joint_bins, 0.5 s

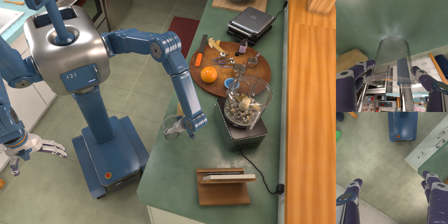R joints 161 0 85 0 -76 -90, 546 -225 378, 0 0 -100, 0 100 0, 126, tips 0 -75 146, 12 74 147, -12 74 147. L joints 122 17 81 -8 -73 96, 470 312 84, -55 -13 -83, 23 -97 0, 79, tips 0 51 145, 12 -43 147, -12 -46 146. Torso joints 824. Camera 1022 -19 1101, -51 28 -81, 47 88 0

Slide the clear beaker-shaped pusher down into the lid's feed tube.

128 128 128 128 128 128 255 128 128 128 128 128 128 128 128 128 156 125 130 117 101 117 129 128 128 128 128 128 128 128 128 128 128
